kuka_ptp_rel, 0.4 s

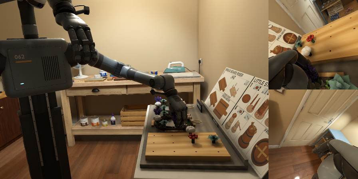R joints 103 42 -62 94 -106 96 -108, 501 65 429, 0 0 -100, 100 0 0, 96, tips 17 -13 122, 29 106 123, 6 107 125, -18 107 121. L joints -29 61 16 107 69 -48 -10, 423 539 63, -1 2 -100, -99 13 1, 7, tips 16 -34 124, 24 -58 125, 6 -56 124, -13 -41 65. Torso joints 710. Base. Camera 1076 -143 449, -81 54 -21, 57 82 -7

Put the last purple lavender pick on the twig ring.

L: GRIP(14.5)
L: SET_thumb({thumb_x -1.0, thumb_y 5.1, thumb_z -0.1})
L: SET_index({index_x 0.0, index_y -4.5, index_z 1.0})
L: SET_middle({middle_x 0.0, middle_y -5.2, middle_z -0.8})
